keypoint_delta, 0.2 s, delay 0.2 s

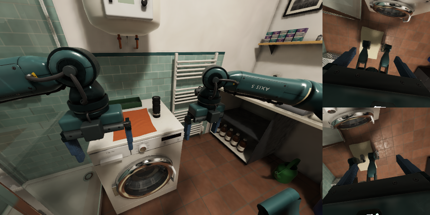R 150 277 313, 0 100 0, 95 0 31, 110. L -145 235 198, 0 100 0, 95 0 31, 110. Base. Camera 479, 0 47 88, 100 0 0

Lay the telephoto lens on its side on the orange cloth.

R500500500 L500500500 B515436520
